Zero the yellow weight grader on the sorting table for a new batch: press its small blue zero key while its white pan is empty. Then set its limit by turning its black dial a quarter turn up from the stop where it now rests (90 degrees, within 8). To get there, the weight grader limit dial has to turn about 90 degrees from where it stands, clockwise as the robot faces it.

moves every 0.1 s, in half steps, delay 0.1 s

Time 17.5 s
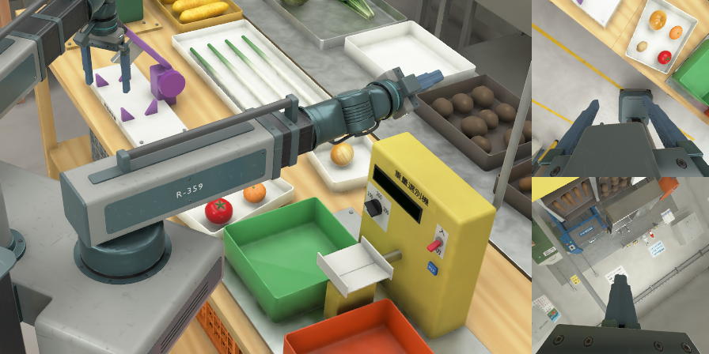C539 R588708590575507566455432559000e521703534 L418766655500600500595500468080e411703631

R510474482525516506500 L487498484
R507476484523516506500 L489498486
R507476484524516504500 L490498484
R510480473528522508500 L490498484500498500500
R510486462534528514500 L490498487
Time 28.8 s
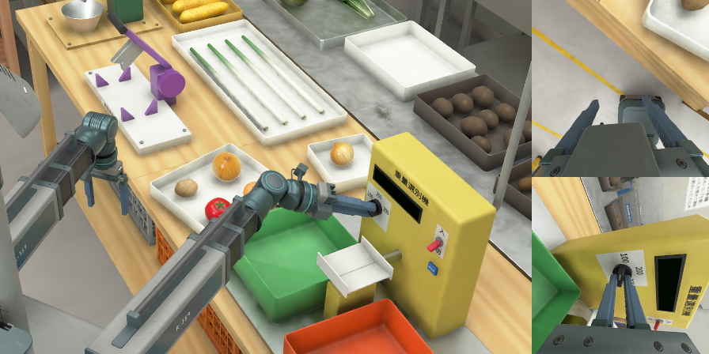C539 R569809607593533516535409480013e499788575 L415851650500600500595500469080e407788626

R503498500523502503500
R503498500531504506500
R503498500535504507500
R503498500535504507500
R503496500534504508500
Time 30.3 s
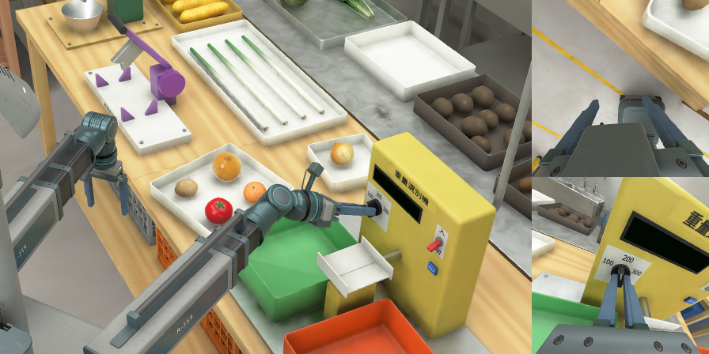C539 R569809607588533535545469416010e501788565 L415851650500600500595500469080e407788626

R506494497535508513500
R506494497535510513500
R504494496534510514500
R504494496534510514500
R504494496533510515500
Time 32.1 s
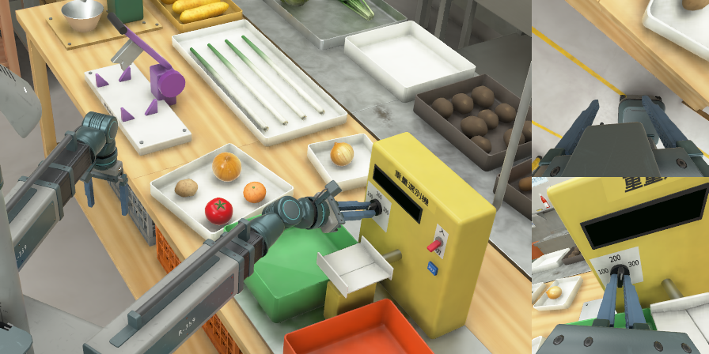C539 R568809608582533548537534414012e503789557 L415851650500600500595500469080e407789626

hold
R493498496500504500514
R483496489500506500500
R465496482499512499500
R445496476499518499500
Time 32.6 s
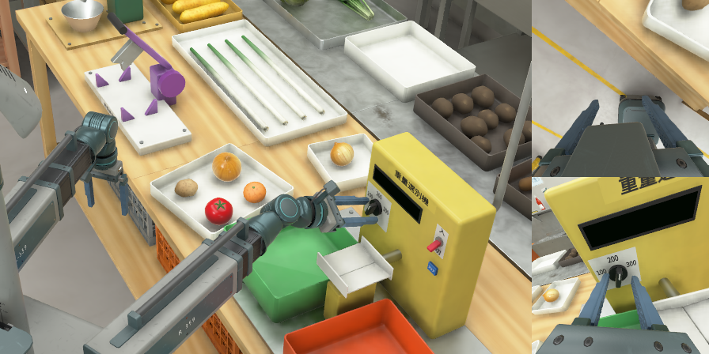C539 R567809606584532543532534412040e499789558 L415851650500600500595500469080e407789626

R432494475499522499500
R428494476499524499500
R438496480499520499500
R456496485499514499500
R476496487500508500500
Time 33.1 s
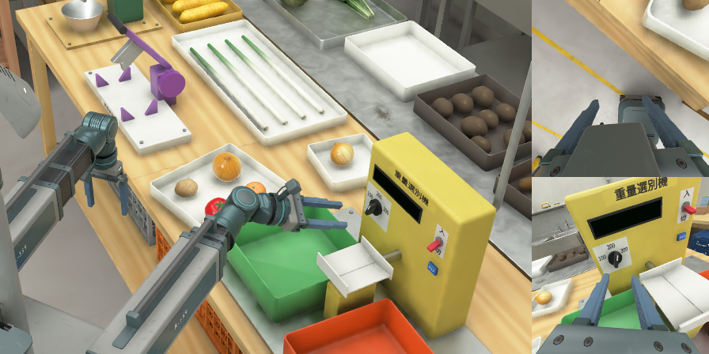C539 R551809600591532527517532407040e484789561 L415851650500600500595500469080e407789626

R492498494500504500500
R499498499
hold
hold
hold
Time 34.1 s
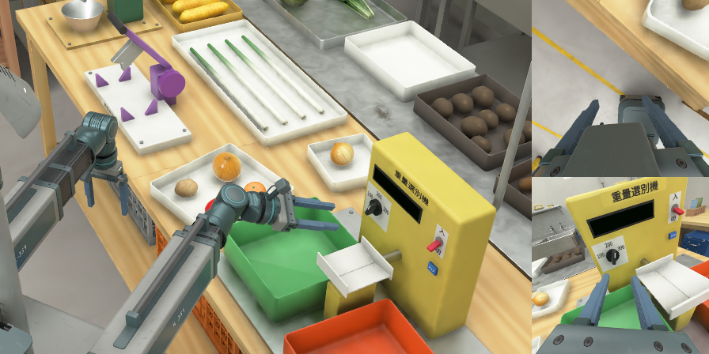C539 R548808599592531523513532406040e481789561 L415851650500600500595500469080e407789626

hold
hold
hold
hold
hold
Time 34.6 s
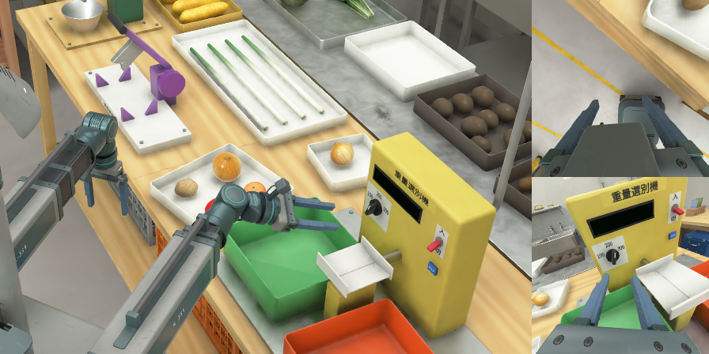C539 R548808599592531524513532406040e481789561 L415851650500600500595500469080e407789626

done
